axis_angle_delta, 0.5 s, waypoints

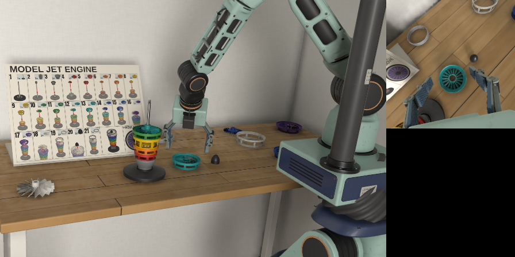R 407 261 828, 43 -26 -86, -52 -86 0, 106. Base. Camera -768 911 1300, 83 -47 -30, -46 -88 10

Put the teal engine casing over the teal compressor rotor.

position: 0.0 0.0 -3.4; rotation: 0.08 -0.19 0.98 0.1
base: 0.0 0.0 0.0
